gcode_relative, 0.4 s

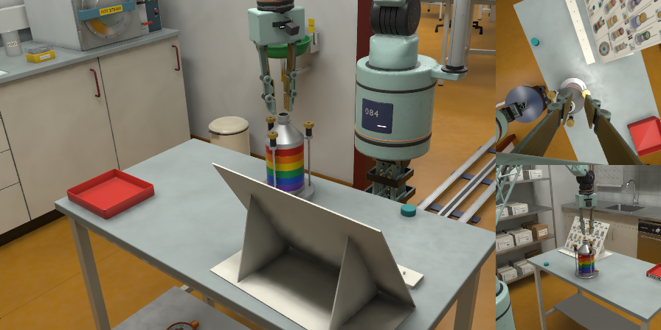R 777 65 296, 0 0 -100, 88 -48 0, 34. Base. Camera 1793 890 756, -66 -62 -44, -66 75 -6

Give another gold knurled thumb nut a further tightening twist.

G91 G1 X9.8 Y-3.3 Z-16.9 A0.2 B0.1 C34.0 S33.8
